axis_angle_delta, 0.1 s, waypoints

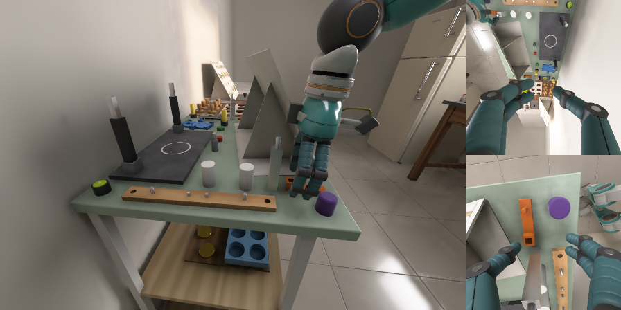R 410 -229 51, 3 9 -100, -88 48 1, 69, tips 0 -44 145, 12 42 146, -12 43 146. L 576 -2 532, 38 -18 -91, 42 91 0, 28, tips 0 23 145, 12 -22 147, -12 -22 147. Base. Head -18 28. Camera 192 -28 241, 84 -27 -47, -31 -95 0

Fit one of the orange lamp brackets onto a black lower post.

right position: 0.0 -0.1 -0.3; rotation: 0.22 -0.67 -0.71 0.3; gripper: 6.9; thumb: 0.0 0.1 0.0; index: 0.0 0.0 0.0; middle: 0.0 0.0 0.0
left position: 0.0 0.0 0.1; rotation: 0.92 -0.39 0.05 0.3; gripper: 2.8; thumb: 0.0 0.0 0.0; index: 0.0 0.0 0.0; middle: 0.0 0.0 0.0
head: 0.0 -0.8
